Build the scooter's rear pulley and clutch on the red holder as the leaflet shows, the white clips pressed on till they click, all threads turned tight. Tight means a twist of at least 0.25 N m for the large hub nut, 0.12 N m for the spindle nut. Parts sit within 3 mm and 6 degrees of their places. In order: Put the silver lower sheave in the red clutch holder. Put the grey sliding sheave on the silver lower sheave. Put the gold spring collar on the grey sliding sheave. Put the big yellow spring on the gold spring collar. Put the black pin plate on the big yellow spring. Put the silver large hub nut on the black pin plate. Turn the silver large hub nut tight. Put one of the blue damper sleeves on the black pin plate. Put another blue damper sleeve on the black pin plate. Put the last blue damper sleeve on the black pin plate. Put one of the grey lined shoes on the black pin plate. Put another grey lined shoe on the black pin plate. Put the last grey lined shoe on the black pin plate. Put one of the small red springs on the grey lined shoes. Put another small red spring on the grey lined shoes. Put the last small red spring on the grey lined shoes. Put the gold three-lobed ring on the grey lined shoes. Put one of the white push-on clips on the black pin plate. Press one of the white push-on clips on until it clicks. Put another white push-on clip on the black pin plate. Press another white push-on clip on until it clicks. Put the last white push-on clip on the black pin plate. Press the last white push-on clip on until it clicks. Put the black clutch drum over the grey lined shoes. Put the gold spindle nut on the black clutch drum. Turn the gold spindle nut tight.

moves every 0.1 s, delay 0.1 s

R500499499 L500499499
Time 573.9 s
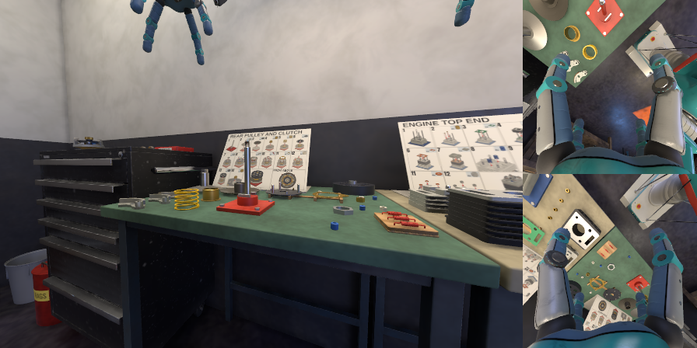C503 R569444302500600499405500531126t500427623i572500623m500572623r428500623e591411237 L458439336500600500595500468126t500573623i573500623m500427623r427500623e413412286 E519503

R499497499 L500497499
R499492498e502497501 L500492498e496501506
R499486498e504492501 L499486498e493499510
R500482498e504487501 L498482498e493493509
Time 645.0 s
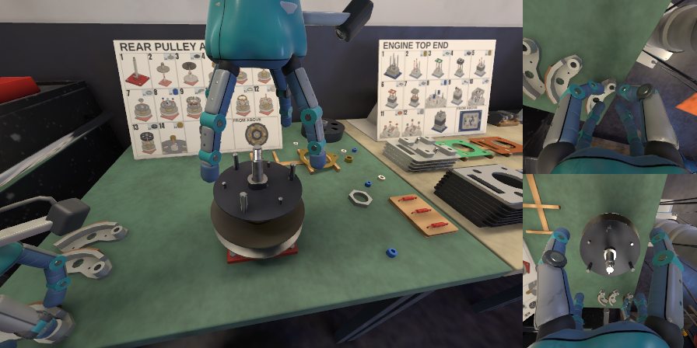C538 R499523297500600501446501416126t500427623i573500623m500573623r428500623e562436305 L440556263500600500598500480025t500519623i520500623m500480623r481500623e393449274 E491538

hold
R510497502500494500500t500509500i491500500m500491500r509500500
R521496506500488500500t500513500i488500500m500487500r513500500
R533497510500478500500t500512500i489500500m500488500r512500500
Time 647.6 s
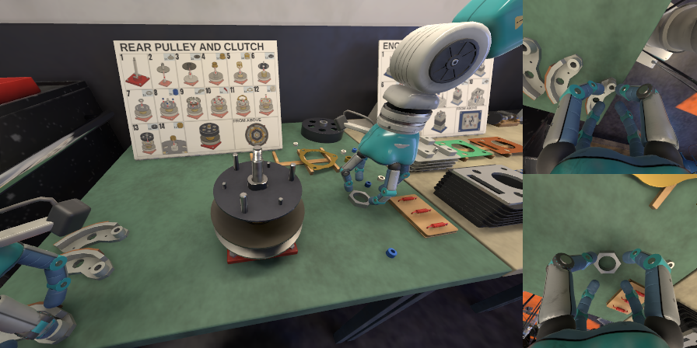C538 R552558315500600500600500497052t500467623i532500623m500533623r468500623e606459302 L440556263500600500598500480025t500519623i520500623m500480623r481500623e393449274 E491538

R497515497
R498515498
R499509499
R500504499
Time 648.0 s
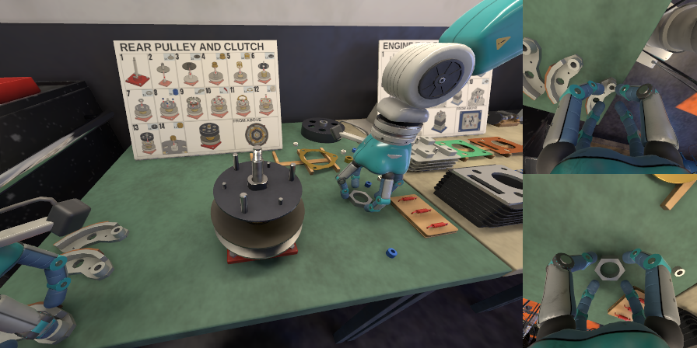C538 R551563315500600499600500498052t500467623i532500623m500533623r468500623e604462303 L440556263500600500598500480025t500519623i520500623m500480623r481500623e393449274 E491538

hold
hold
Rt500505500i496500500m500496500r505500500
hold
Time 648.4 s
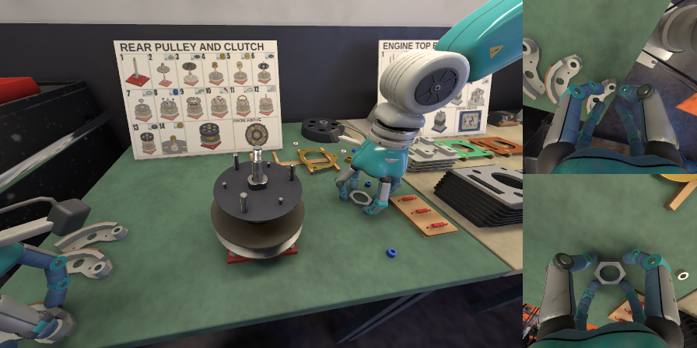C538 R551564315500600500600500498051t500468623i532500623m500533623r468500623e604463303 L440556263500600500598500480025t500519623i520500623m500480623r481500623e393449274 E491538

Ri495500500m500496500
Rt500505500i495500500m500496500r505500500
Ri496500500m500496500r505500500
Rt500504500i496500500m500496500r505500500
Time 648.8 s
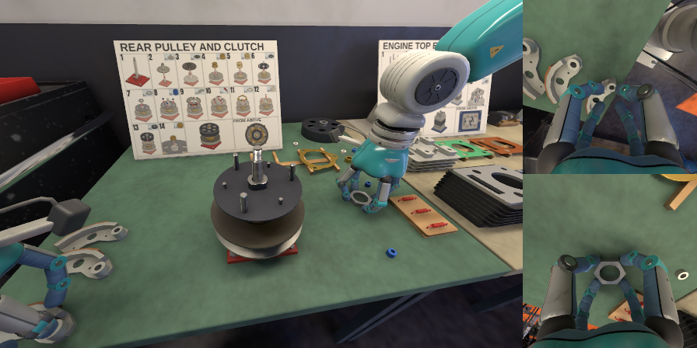C538 R551564315500600500600500498041t500474623i527500623m500528623r473500623e604463303 L440556263500600500598500480025t500519623i520500623m500480623r481500623e393449274 E491538

Ri496500500m500496500r505500500
Rt500501500i499500500m500499500r502500500
Rt500504499i494500498m500493498r507500498
Rt500508497i489500496m500488496r512500495
Ri488500495m500488495
Rt500508497i489500496
Rm500489496
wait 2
R500494499
R499487499500498500500
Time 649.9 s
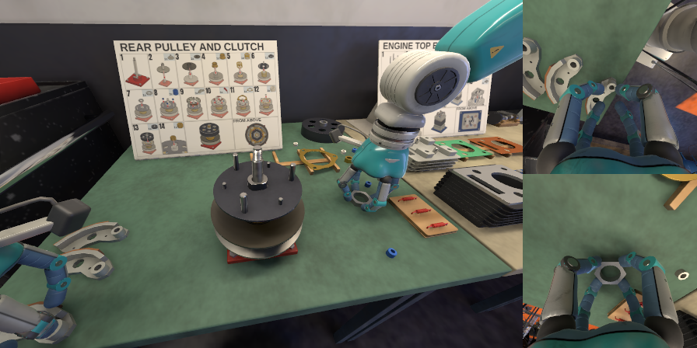C538 R551564315500600499600500498036t500476623i525500623m500526623r475500623e604463303 L440556263500600500598500480025t500519623i520500623m500480623r481500623e393449274 E491538

R496477498500491500500
R492470497500482500500
R485469495500472500500
R479471493500465500500e488481503
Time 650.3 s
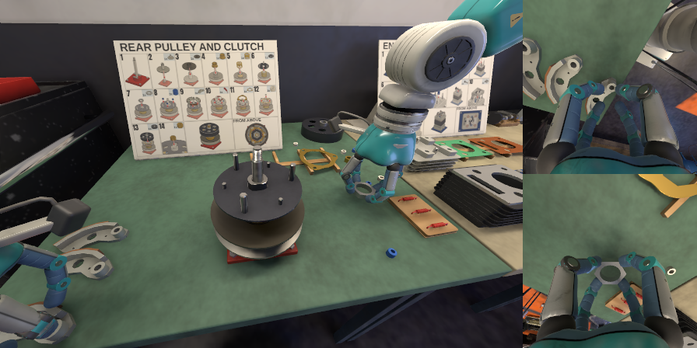C538 R549556314500600499599500512036t500476623i525500623m500526623r475500623e605458302 L440556263500600500598500480025t500519623i520500623m500480623r481500623e393449274 E491538

R477475491500463500500e485483504
R478479491500462500500e485486504
R479481492500462500500
R480481493500462500500
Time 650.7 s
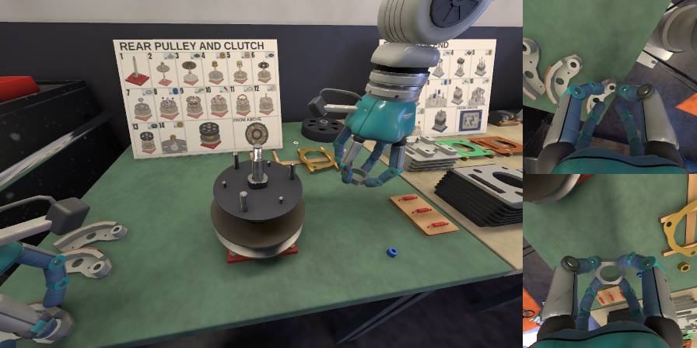C538 R540545311500600500579500562036t500476623i525500623m500526623r475500623e599450304 L440556263500600500598500480025t500519623i520500623m500480623r481500623e393448274 E491538

R480482493500462500500
R481483493500462500500
R481483493500462501500e486490502
R482483493500462501500
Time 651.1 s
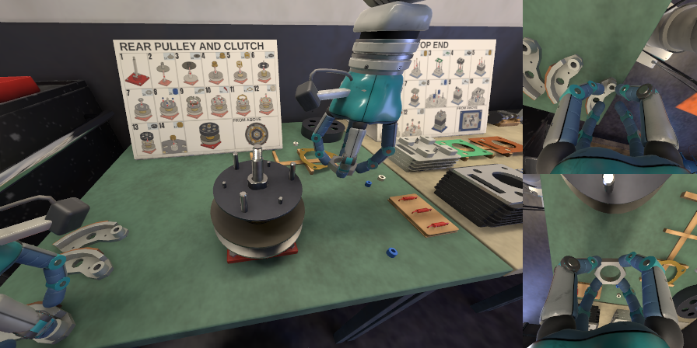C538 R531538308501600500533500595036t500476623i525500623m500526623r475500623e593447305 L440556263500600500598500480025t500519623i520500623m500480623r481500623e393448274 E491538

R481483493500462500500
R482484493500462500500
R481483493500462500500
R481483493500462500500e484492501
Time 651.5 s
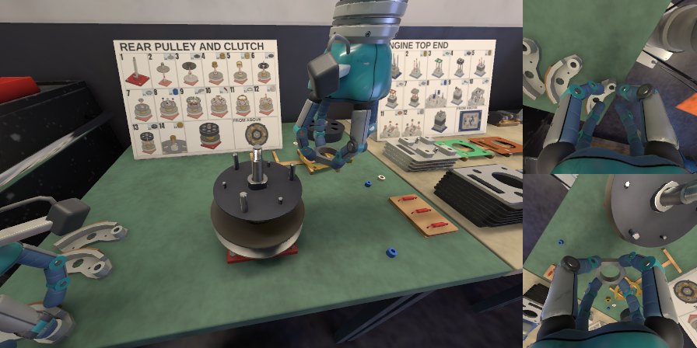C538 R523531305500600500476500597036t500476623i525500623m500526623r475500623e587444306 L440556263500600500598500480025t500519623i520500623m500480623r481500623e393449274 E491538

R479484493501462500500
R478483492501462501500
R477484491500462500500
R475485491500462500500
